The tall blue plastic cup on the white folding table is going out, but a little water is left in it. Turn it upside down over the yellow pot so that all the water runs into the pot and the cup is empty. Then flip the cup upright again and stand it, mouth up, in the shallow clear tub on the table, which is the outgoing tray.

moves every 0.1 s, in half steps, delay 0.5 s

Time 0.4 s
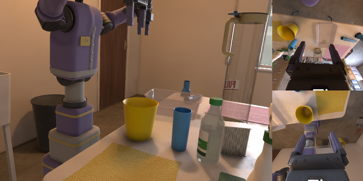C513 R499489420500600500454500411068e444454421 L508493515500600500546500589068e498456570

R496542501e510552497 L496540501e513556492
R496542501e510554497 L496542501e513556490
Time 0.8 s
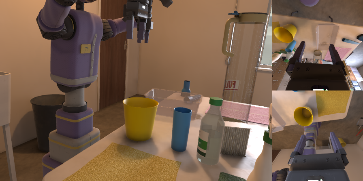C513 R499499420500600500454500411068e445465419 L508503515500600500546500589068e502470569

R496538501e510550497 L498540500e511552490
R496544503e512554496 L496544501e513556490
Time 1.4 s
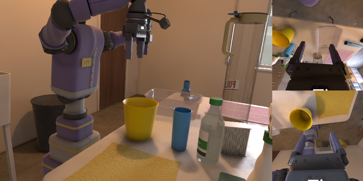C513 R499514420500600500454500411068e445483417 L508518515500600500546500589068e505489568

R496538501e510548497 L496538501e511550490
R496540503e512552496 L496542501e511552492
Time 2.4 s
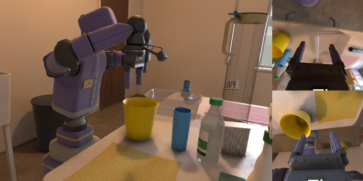C513 R499536420500600500454500411068e448511413 L508540515500600500546500589068e510517565

hold
R494498497 L501500492495494505500
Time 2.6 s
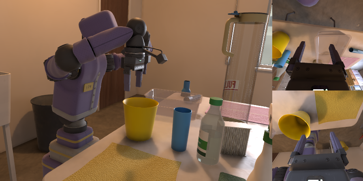C513 R499537420500600500454500411068e449514412 L508541515500600500546500589068e510520565

R489496491 L505502479489484510500e500498500
R482496484e485490496 L511506460482470519500e503500496
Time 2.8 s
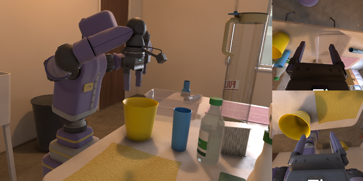C513 R499537420500600500454500411068e448514412 L507541515500600500546500589068e510520565

R475494477e477486493 L519506443473458528500e506512487
R470492472e473488494 L531508427466448535500e514520486
R467492468e473488494 L539508418465440539500e512522482
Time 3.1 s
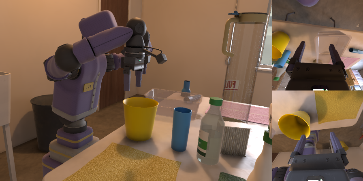C513 R499537420500600500454500411068e449514412 L508541515500600500546500589068e510520565

R467490466e471490494 L547508413465436539500e517528480
R465490466e475490495 L551508412465434539500
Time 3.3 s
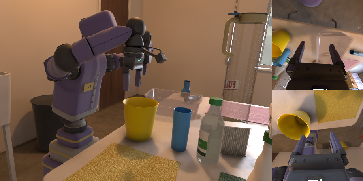C513 R498537419500600500454500411068e448514412 L508542513496600496541505591068e510520565

R465490466e475490497 L555508414465436539500
R465490466e478488499 L557508414467436539500
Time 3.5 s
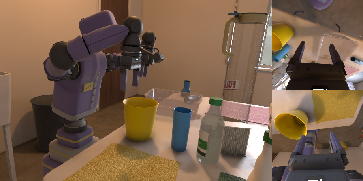C513 R495536417500600500454500411068e444512411 L511542507487598485525518595068e511521564

R467490468e480492499 L557510414469438540500
R465490468e482494498 L557512414469438540500
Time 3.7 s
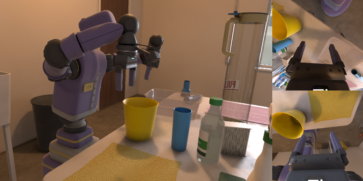C513 R492535413500600500454500411068e441511410 L515543498478592469499532595068e512523562

R465490466e482492500 L555516412469438542500
R467490468 L549522411469440542500
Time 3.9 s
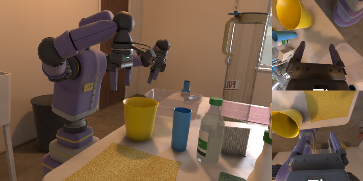C513 R489534409500600500454500411068e437509409 L521544488474583451471541586068e514526560

R470490472 L534528411471444542500
R474492475 L521534412473448542500
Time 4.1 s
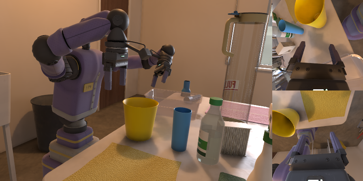C513 R485533405500600500454500411068e433508409 L528545478476573436445544571068e515529557

R482494484 L506534427477456537500
R489496493 L495532444484466528500
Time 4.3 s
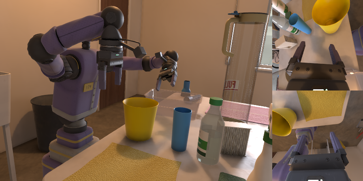C513 R482532401500600500454500411068e430508409 L534547469481562423424541551068e516532553

R494496499 L489522463489478520500
R496498503 L489512479491488511500
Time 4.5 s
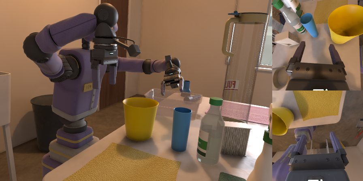C513 R478531397500600500454500411068e428507408 L540549458490550414409531528068e518535548

L491506493
L494500501
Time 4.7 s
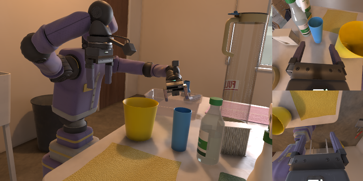C513 R475530394500600500454500411068e426507408 L543553448500541409402517507068e518538543

hold
hold
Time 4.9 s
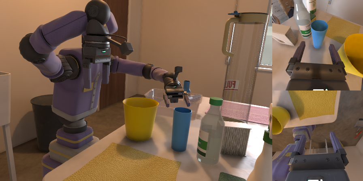C513 R474530393500600500454500411068e426508408 L543557442508536407400506494068e518539539

hold
hold
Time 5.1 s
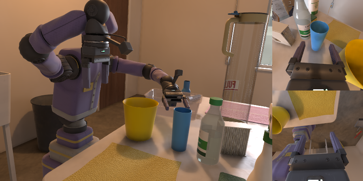C513 R474530392500600500454500411068e426508408 L542559439511533406401501489068e518539537

R497498506 L493496505
L491496505
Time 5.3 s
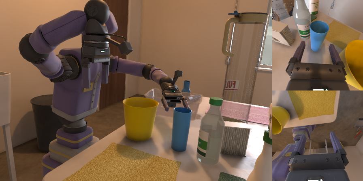C513 R474530393500600500454500411068e426508408 L542559439511533406401500488068e518539537

hold
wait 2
L497500496
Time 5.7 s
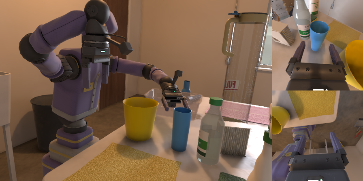C513 R474530392500600500454500411068e426508408 L542559439511533406401500488068e518539537

L498502486
L499506474
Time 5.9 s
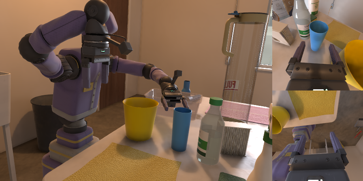C513 R474530393500600500454500411068e425508408 L541559439511533406401500488068e518539537

L501510466500500502500
L501510464
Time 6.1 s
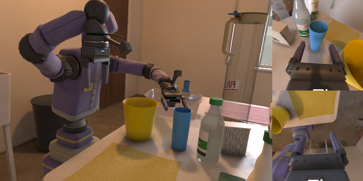C513 R474530393500600500454500411068e425508408 L541559439511533406401500488068e519539537

L501506464
L501504466
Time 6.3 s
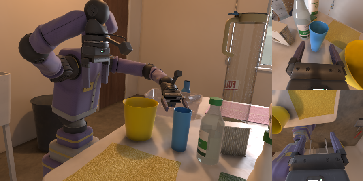C513 R474530393500600500454500411068e425508408 L541559438511533406401500488068e519539537

L500502470
L498502472
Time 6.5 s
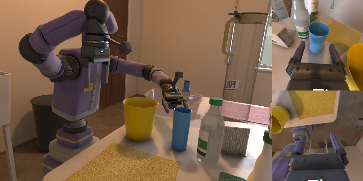C513 R474530393500600500454500411068e425508408 L542560434511533406401500489068e518540533

L499502476
L500500484
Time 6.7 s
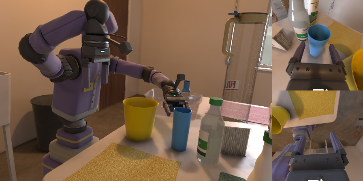C513 R474530393500600500454500411068e425508408 L542562429510533406401499489068e518542528

L499500492
L496498499
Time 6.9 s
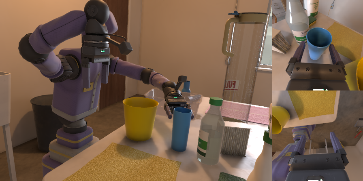C513 R474530393500600500454500411068e425508408 L543562425510533406401499489068e517543523

hold
hold
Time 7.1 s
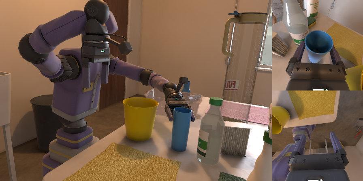C513 R474530393500600500454500411068e425508408 L543563422510533406401499489068e515544519

L497496504500500500495
hold
